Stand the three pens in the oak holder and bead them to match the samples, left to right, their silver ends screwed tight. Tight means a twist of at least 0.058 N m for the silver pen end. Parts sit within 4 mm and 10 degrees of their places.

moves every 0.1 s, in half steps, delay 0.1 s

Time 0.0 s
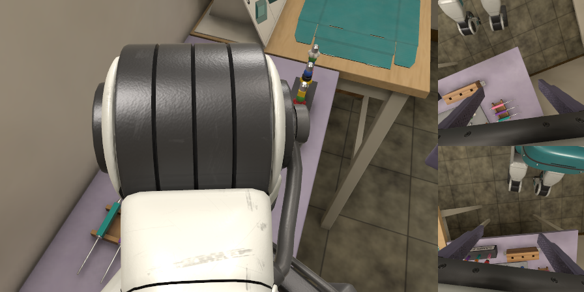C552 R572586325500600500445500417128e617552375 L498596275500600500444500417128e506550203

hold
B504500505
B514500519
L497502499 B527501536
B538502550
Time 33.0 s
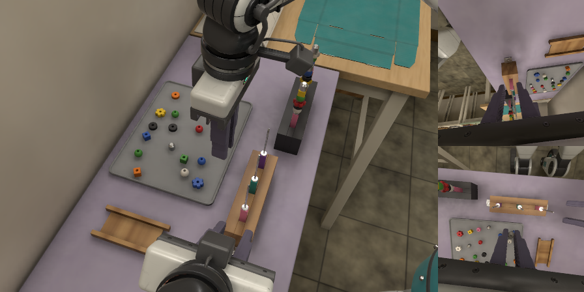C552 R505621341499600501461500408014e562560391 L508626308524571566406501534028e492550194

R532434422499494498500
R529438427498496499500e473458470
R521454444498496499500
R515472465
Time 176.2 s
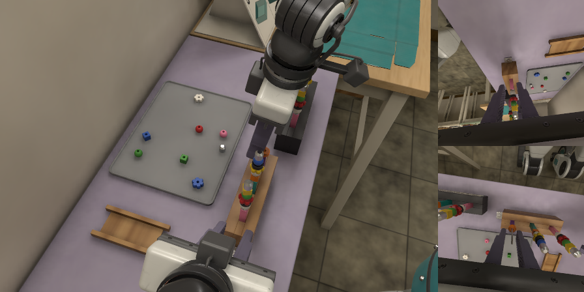C552 R518629349489599504466500406025e579553397 L508626308524571566406500534028e492550194

R463538567498490492500
R478546577497486490500e499516502
R482546576497486490500
R484538561498490492500
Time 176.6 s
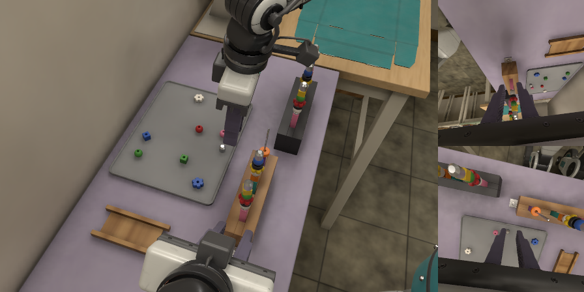C552 R509636362496600501474500404025e577556397 L508626308524571566406500534028e492550194

R489526543
R495512524502498499500
R498504509
hold
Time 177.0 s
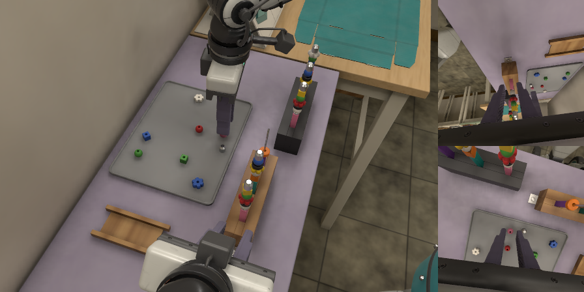C552 R506642372500600499478499402025e576558397 L508626308524571566406500534028e492550194

hold
hold
R498516501
R498530501
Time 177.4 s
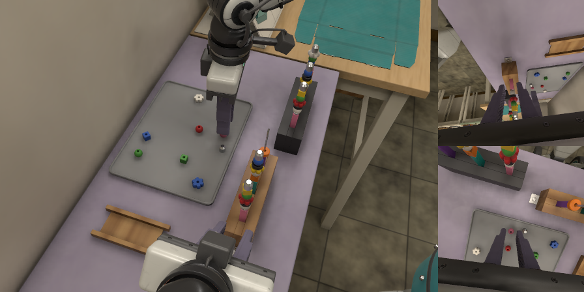C552 R506642372500600500478500402025e576558397 L508626308524571566406500534028e492550194

R498536501
R498530501
R500518500
hold
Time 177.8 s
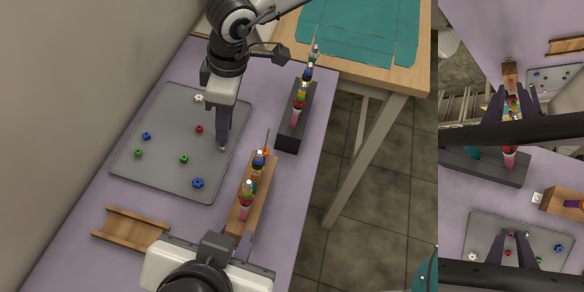C552 R506649372500600500478500402025e574561397 L508626308524571566406500534028e492550194

hold
R500500500500500500475
hold
hold
hold
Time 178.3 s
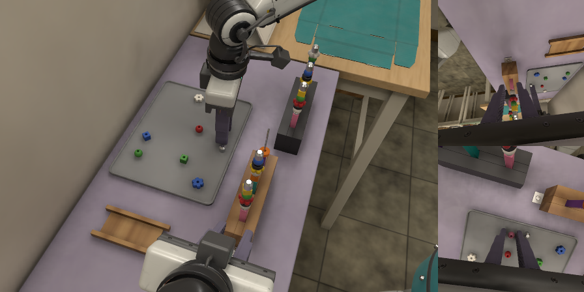C552 R506650373500600500478500402025e574561397 L508626308524571566406500534028e492550194

hold
hold
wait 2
R500486500
R500468500
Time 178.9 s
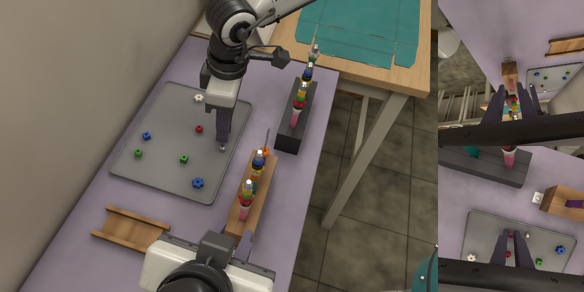C552 R506650372500600500478500402015e574561397 L508626308524571566406500534028e492550194

R500444500500502500500
R501424498499504498500e510472499
R512416482499506498500e512468499
R521420465499508498500e514468498
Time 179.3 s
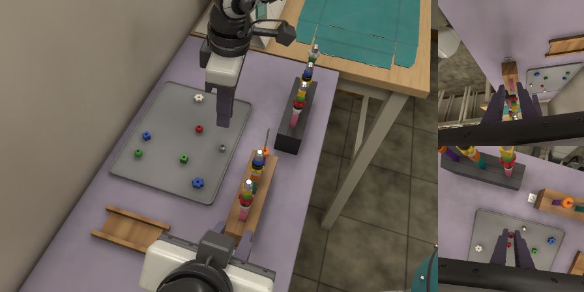C552 R506636372500600500476500403015e576557397 L508626308524571566406501534028e492550194

R532428451500508500500
R536432444499508498500
R537436441499508498500
R539438439499506498500
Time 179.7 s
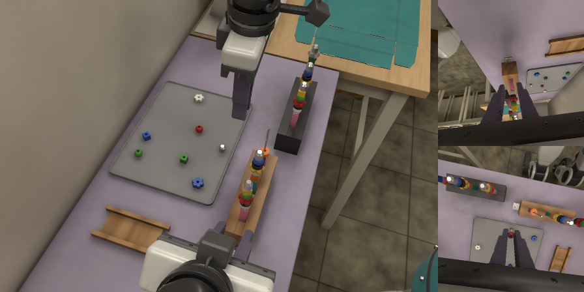C552 R513620361500600500470500404015e579551397 L509626308524571566406501534028e492550193

R537438441499506498500
R533442447499506498500
R524458460
R516476475
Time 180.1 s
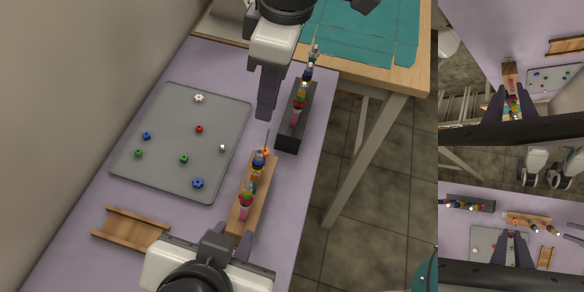C552 R521607349500600501466500406015e580546395 L508626308524571566406501534028e492550193

R509490487
Re501492498
hold
hold
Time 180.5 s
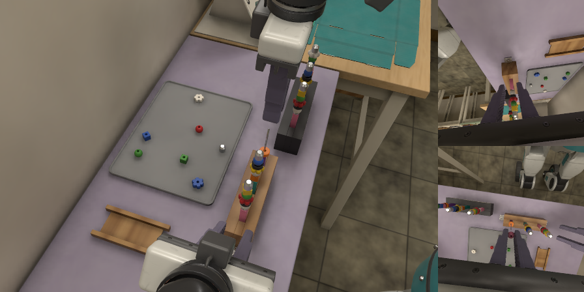C552 R522604346500600500466500406015e580543394 L508626308524571566406500534028e492550193

R498514501
R498528501
R500536500
R500538500
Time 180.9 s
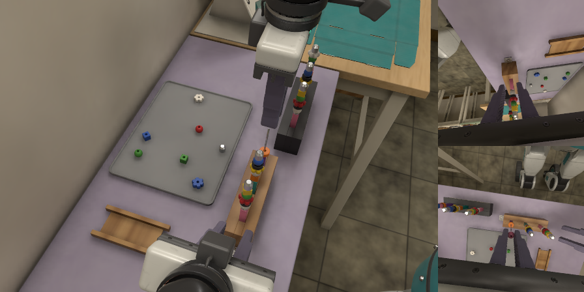C552 R522608346500600500466500406015e579544395 L508626308524571566406500534028e492550193

R500534500
R500532500
R500546500
R500558500e497516505
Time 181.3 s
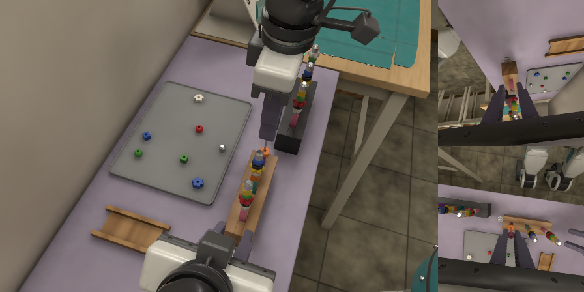C552 R522617346500600500466500406015e579547395 L508626308524571566406500534028e492550194

R500552500e497512503
R500536500e499510502
R500518500
hold
